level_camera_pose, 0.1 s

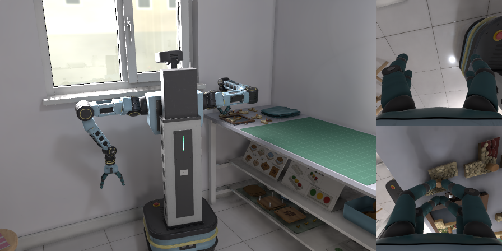R 245 585 2348, 0 100 0, 98 0 17, 7, tips 19 -12 130, 19 11 131, -19 7 131, -19 -4 131. L -490 908 1875, 0 100 0, 97 0 26, 112, tips 19 66 131, 19 -66 131, -19 -66 131, -19 66 131. Base. Camera 1365, -1 28 96, 100 2 0
R561646837500600500598500517007t500500500i500500500m500500500r500500500 L377727719500600500597500526112t500500500i500500500m500500500r500500500 B500500500

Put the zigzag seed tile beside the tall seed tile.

R561642836500600500599500512000t500506498i500490496m500489495r500511495
